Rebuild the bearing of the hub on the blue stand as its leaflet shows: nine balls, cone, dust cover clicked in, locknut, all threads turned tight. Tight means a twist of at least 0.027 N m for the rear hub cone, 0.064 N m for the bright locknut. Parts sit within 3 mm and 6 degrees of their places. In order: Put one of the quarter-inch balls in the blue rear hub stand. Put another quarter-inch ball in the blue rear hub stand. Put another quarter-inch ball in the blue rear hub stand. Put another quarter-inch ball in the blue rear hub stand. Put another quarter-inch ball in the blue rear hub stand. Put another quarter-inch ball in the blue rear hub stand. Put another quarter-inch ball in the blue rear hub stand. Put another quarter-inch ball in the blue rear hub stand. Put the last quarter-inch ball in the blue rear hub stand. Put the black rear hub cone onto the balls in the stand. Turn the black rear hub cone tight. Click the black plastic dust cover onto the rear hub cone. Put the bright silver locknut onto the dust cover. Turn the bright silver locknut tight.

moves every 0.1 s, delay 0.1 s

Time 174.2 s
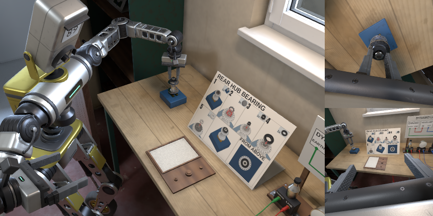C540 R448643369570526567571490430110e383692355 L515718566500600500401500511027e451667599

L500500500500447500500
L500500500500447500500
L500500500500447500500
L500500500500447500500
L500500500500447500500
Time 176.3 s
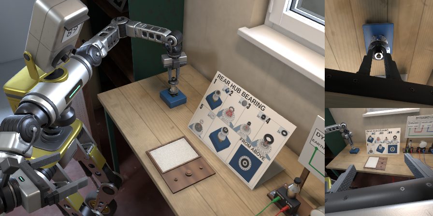C540 R448643369570526567571490430110e383692355 L515718566500600500597500524027e451666599

L500500500500500500486
hold
hold
hold
L500500500500504500500
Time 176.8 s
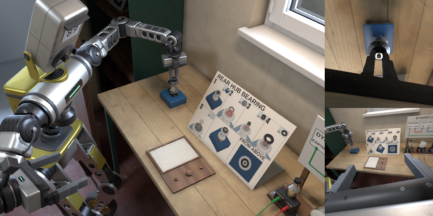C540 R448643369570526567571490430110e383692355 L515718566500600500597500524017e451666599

L500500500500523500500
L500500500500542500500
L500500500500551500500
L500500500500553500500
L500500500500553500500
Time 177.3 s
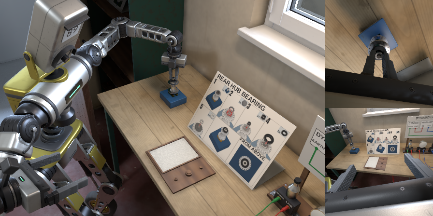C540 R448643369570526567571490430110e383692355 L515718566500600500592500462017e451666599

L500500500500553500500
L500500500500553500500
L500500500500552500500
L500500500500552500500
L500500500500553500500
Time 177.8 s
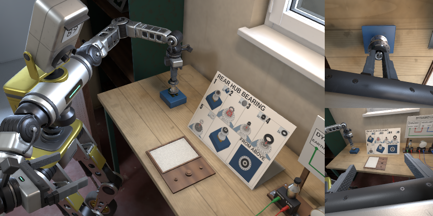C540 R448643369570526567571490430110e383692355 L515718566500600500518500402017e451666599

L500500500500553500500
L500500500500553500500
L500500500500553500500
L500500500500553500500
L500500500500553500500
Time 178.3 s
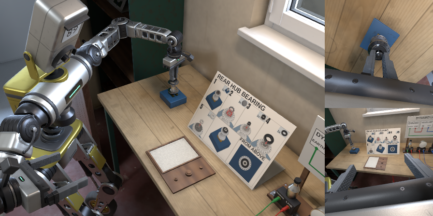C540 R448643369570526567571490430110e383692355 L515718566500600500426500433017e451667599

L500500500499553500500
L500500500499553500500
L500500500500553500500
L500500500500553500500
L500500500500553500500
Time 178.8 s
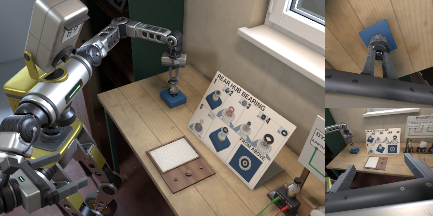C540 R448643369570526567571490430110e383692355 L515719566500600500404500527017e451666599

L500500500500552500500
L500500500500552500500
L500500500500553500500
L500500500500553500500
L500500500500553500500
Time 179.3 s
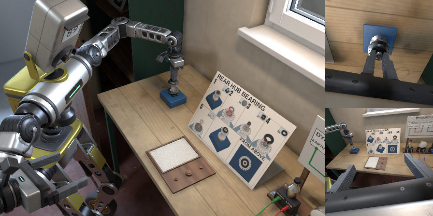C540 R448643369570526567571490430110e383692355 L515719566500600500471500596017e451666599

L500500500500549500500
L500500500500531500500
hold
hold
hold
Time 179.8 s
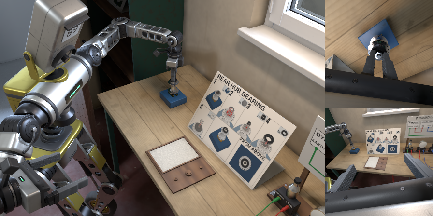C540 R448643369570526567571490430110e383692355 L515719566500600500528500596017e451666599

L500500500500500500510
hold
hold
hold
L500500500500488500500
L500500500500467500500
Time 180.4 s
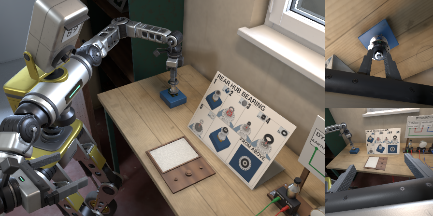C540 R448643369570526567571490430110e383692355 L515719566500600500528500596027e451666599

L500500500500452500500
L500500500500448500500
L500500500500447500500
L500500500500447500500
L500500500500447500500
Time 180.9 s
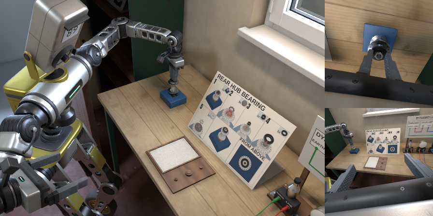C540 R448643369570526567571490430110e383692355 L515719566500600500447500585027e451666599

L500500500500447500500
L500500500500447500500
L500500500500447500500
L500500500500447500500
L500500500500447500500
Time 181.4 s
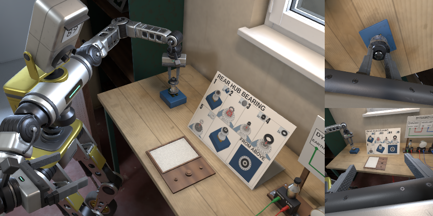C540 R448643369570526567571490430110e383692355 L515719566500600500400500501027e451666599

L500500500500448500500
L500500500500448500500
L500500500500447500500
L500500500500447500500
L500500500500447500500
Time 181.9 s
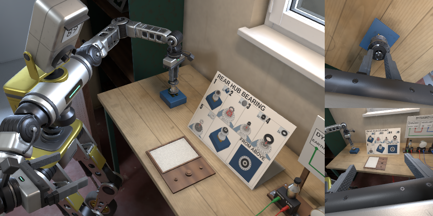C540 R448643369570526567571490430110e383692355 L515719566500600500446500416027e451666599

L500500500500447500500
L500500500500447500500
L500500500500447500500
L500500500500448500500
L500500500500448500500
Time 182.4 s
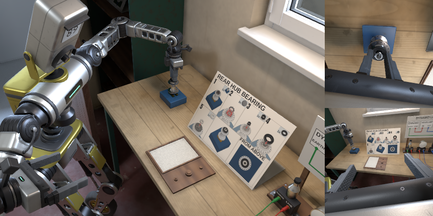C540 R448643369570526567571490430110e383692355 L515719566500600499542499409027e451666599

L500500500500447500500
L500500500500447500500
L500500500500447501500
L500500500500447501500
L500500500500459500500
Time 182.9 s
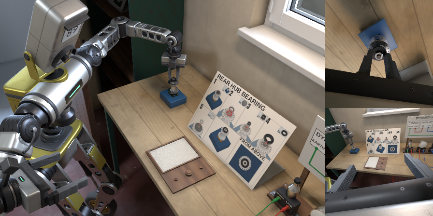C540 R448643369570526567571490430110e383692355 L515719566500600500599500487027e451666599

L500500500500481500500
L500500500500495500500
hold
hold
L500500500500501500486
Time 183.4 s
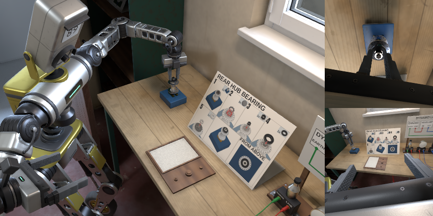C540 R448643369570526567571490430110e383692355 L515719566500600500597500525027e451666599

hold
hold
hold
L500500500500512500500
L500500500500533500500
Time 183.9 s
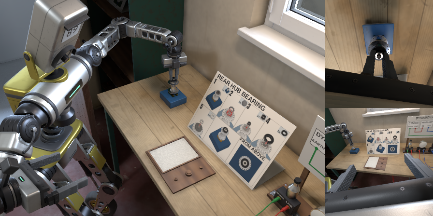C540 R448643369570526567571490430110e383692355 L515719566500600500597500524017e451666599

L500500500500548500500
L500500500500552500500
L500500500500553500500
L500500500500553500500
L500500500500553500500
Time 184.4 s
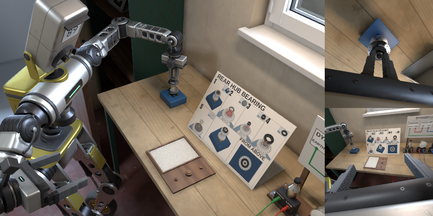C540 R448643369570526567571490430110e383692355 L515719566500600500583500444017e451666599

L500500500500553500500
L500500500500553500500
L500500500500553500500
L500500500500553500500
L500500500500552500500
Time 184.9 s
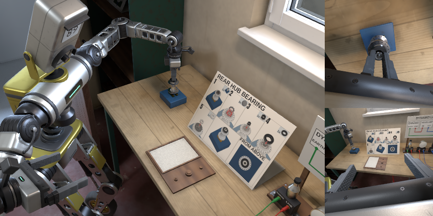C540 R448643369570526567571490430110e383692355 L515719566500600500497500400017e451667599

L500500500499552500500
L500500500499553500500
L500500500500553500500
L500500500500553500500
L500500500500553500500
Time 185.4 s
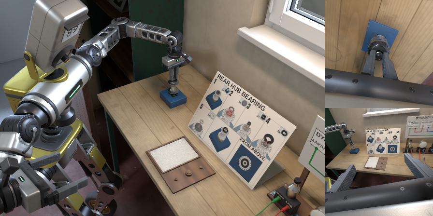C540 R448643369570526567571490430110e383692355 L515719566500600500414500449017e451666599

L500500500500553500500
L500500500500553500500
L500500500500553500500
L500500500500553500500
L500500500500553500500
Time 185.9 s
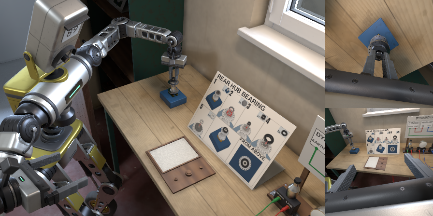C540 R448643369570526567571490430110e383692355 L515719566500600500411500546017e451666599

L500500500500553500500
L500500500500552500500
L500500500500552500500
L500500500500553500500
L500500500500541500500
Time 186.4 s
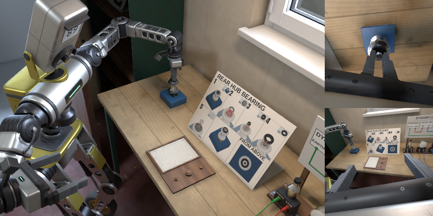C540 R448643369570526567571490430110e383692355 L515719566500600500490500600017e451666599

L500500500500520500500
hold
hold
L500500500500499500510
hold
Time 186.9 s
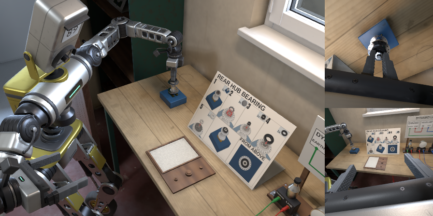C540 R448643369570526567571490430110e383692355 L515719566500600500528500596017e451666599

hold
hold
L500500500500497500500
L500500500500478500500
L500500500500458500500
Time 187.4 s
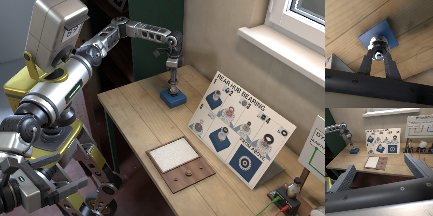C540 R448643369570526567571490430110e383692355 L515719566500600500521500598027e451666599

L500500500500449500500
L500500500500447500500
L500500500500447500500
L500500500500447500500
L500500500500447500500
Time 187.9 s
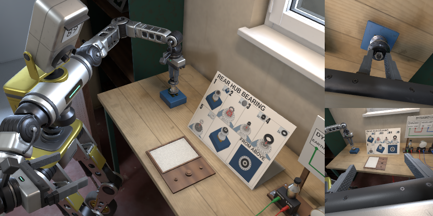C540 R448643369570526567571490430110e383692355 L515719566500600500431500573027e451666599

L500500500500447500500
L500500500500447500500
L500500500500448500500
L500500500500448500500
L500500500500447500500
